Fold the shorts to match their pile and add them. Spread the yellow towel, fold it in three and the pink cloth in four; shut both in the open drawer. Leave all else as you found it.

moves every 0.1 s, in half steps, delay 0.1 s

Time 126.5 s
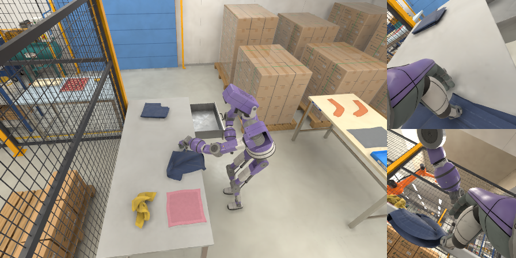C543 R545859563414541469462409486050t515515624i521579626m504579626r487580621e594820644 L482862573503600496555495417044t515483625i521424625m504423625r488423622e548795510

L500506498t500498499r500503500
Lt500493499i500503500m500502500r500507500
L502504496t501486497i500507499m500504499
L503504494500502500500t502477495i500513498m500506499
L503504494t502479494i500512497m500507498r500502500
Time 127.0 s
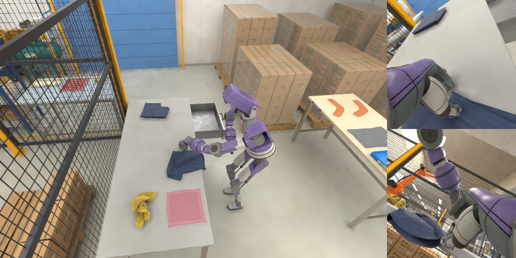C543 R545859563414541469462409486050t515515624i521579626m504579626r487580621e594820644 L482862573503600496555495417037t515477624i521426625m504425625r488428622e548795509

L503502494t502478492i499514496m500509498r500503500
L503502494t501483493i499512497m500509498r500505500
L502504496t501490496r500505500
L502504496t501490497i500509498m500505500r500505500
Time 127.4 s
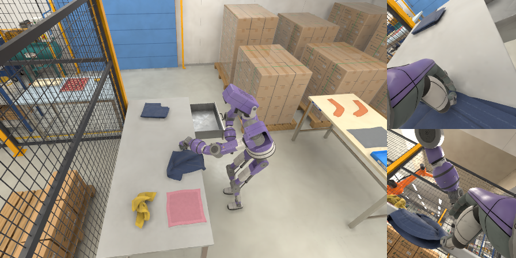C543 R545859563414541469462409486050t515515624i521579626m504579626r487580621e594820644 L482863572503600496554495416002t517454617i520440622m504435623r488432622e548795508

L502504496i500510497m500504500r500505500
L505506494t501489496i500512497m500505500
L505508494m500505499r500504500
L505508494t501487494i499515495m500505498
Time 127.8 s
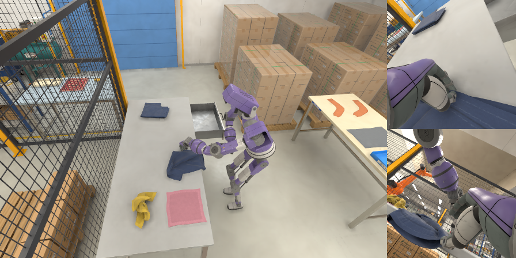C543 R545858563414541469462409486050t515515624i521579626m504579626r487580621e594820644 L483863572502600497554496416000t517453618i521439624m504439623r488438622e548796506

L505508492m501506498r500503500
L505508492t501485493i499516494
L505508491
L505506491r500501500
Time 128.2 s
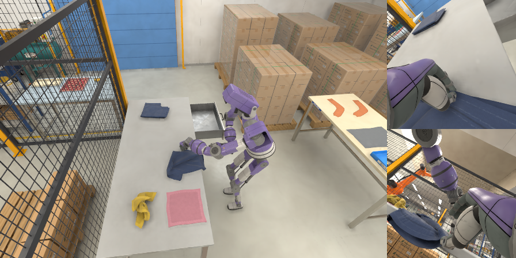C543 R545859563414541469462409486050t515515625i521579626m504579626r487580621e594820644 L483863571502600497554496416000t517453619i520439624m504441624r488442622e549796505

Lt502484493i500517494m500506498r500501500
L505508494
Lt502484492i500518494r500502500
L502508496t502483491i500519493m500507497
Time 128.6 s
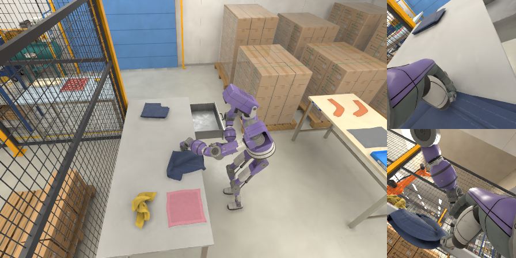C543 R545859563414541469462409486050t515515624i521579626m504579626r487580621e594820644 L484863570502600497554496416000t517452620i520439625m504441624r488443622e549797504

hold
Li499519493
L504506498m501507497r500501500
hold
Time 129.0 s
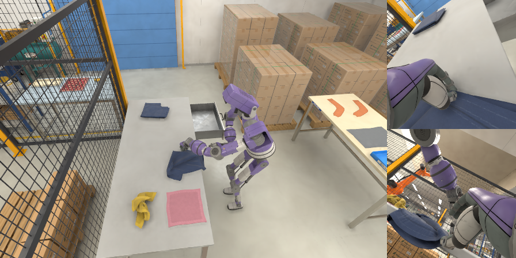C543 R545859563414541469462409486050t515515624i521579626m504579626r487580621e594820644 L484862570502600497554496416000t518452620i521439625m504442624r488445622e549797504

Lt501482491i499519493
hold
L502506496i499520492r500501500
L505500492500498500500t501481490m500507497
L507490489502498502500
L510476483504498502500
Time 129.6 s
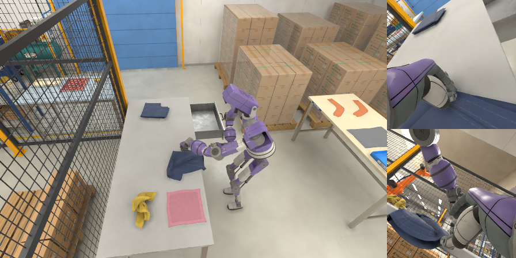C543 R545859563414541469462409486050t515515624i521579626m504579626r487580621e594820644 L484862569502600497555496416000t518452620i521439625m504443624r488446622e549797502

L512466479506498503500
L515460476506498505500
L519458472508496505500
L523458470508496505500
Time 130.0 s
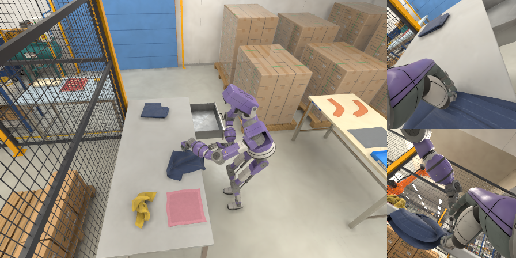C543 R545858563414541469462409486050t515515625i521579626m504579626r487580621e594820644 L487856565499600500556501417000t518452620i521439625m504444624r488446622e550797492

L524460468508496505500
L524462468508494505500
L526464467508492505500
L528464467509492505500
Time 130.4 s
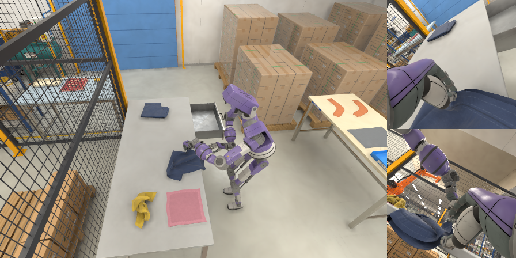C543 R545858563414541469462409486050t515515625i521579626m504579626r487580621e594820644 L492847559495600506559508420000t518452620i521439625m504444624r488446622e555797479

L528464467509492505500
L530466467508492505500
L532468465507490507500e534496449
L534476464509488507500e542498448
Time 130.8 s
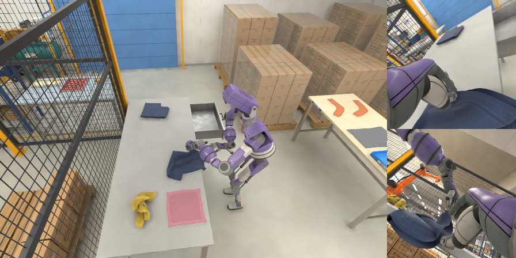C543 R545858563414541469462409486050t515515625i521579626m504579626r487580621e594820644 L498838551490599512563516424000t518452620i521440625m504444624r488446622e561797467

L535482462511488509500
L538492462513488512500
L540504462513486512500
L540516464513486513500
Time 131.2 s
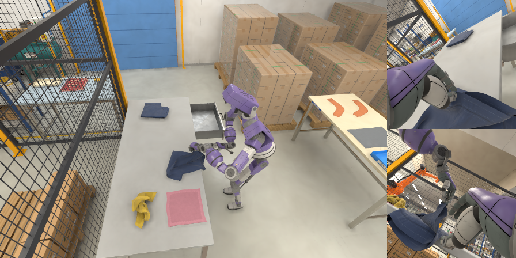C543 R545859563414541469462409486050t515515624i521579626m504579626r487580621e594820644 L505834543481596518569526432000t518452620i521440625m504444624r488446622e573798456

L540526468513486513500
L538532470512486515500
L535536472512486515500
L535540474512486515500
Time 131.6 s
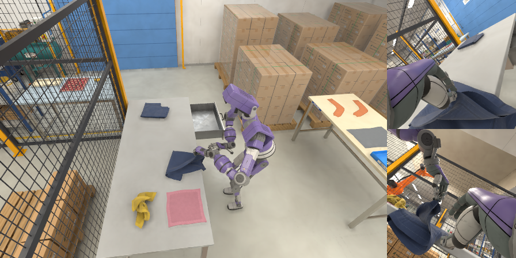C543 R545859563414541469462409486050t515515624i521579626m504579626r487580621e594820644 L513839536469592525572540443000t518452620i521440625m504444624r488446622e590804450

L535540476512486517500
L537540478512486519500
L537542478512484519500
L535544478510482519500
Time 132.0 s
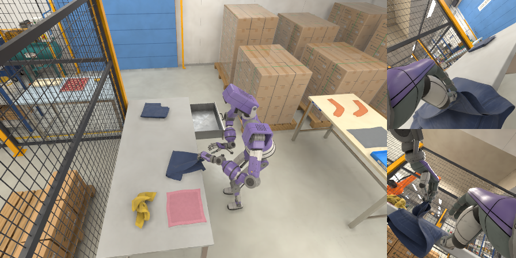C543 R545859563414541469462409486050t515515625i521579626m504579626r487580621e594820644 L520847531455584530571554455000t518452620i521440625m504444624r488446622e611812452

L534544480510484519500
L530542483508486517500
L526538487506486515500
L517530492505490511500
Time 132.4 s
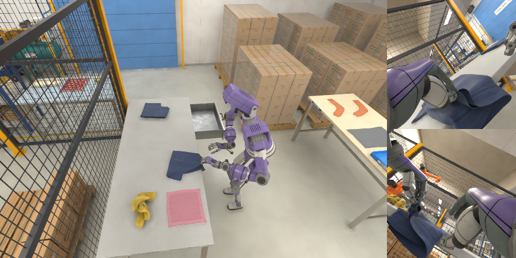C543 R545858563414541469462409486050t515515624i521579626m504579626r487580621e594820644 L527855527440574530567567468000t518452620i521440625m504444624r488446622e634821467

L513520495503494508500
L506510499500496504500
hold
hold
